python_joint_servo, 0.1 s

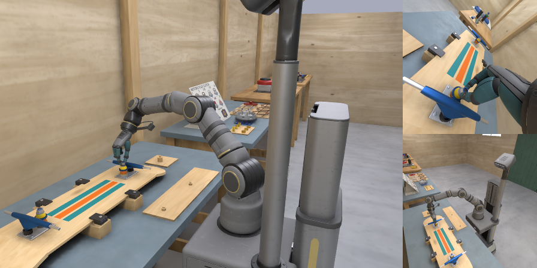R joints 25 41 11 63 30 82 -102, 545 -58 116, 0 0 -100, 19 98 0, 3, tips 14 29 105, 14 50 106, 5 38 53. Torso joints 444. Base. Camera -159 841 559, 37 -88 -29, -92 -39 1
arm.servo_j([0.440, 0.710, 0.184, 1.103, 0.529, 1.432, -1.773])
arm.gripper.move(0.003)
arm.move_thumb(0.014, 0.029, 0.105)
arm.move_index(0.014, 0.050, 0.106)
arm.move_middle(0.005, 0.038, 0.053)
torso.move(0.444)
base.move(0.000, 0.000, 0.000)

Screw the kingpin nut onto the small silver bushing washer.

arm.servo_j([0.444, 0.694, 0.180, 1.133, 0.538, 1.402, -1.758])
arm.gripper.move(0.000)
arm.move_thumb(0.015, 0.043, 0.100)
arm.move_index(0.015, 0.037, 0.101)
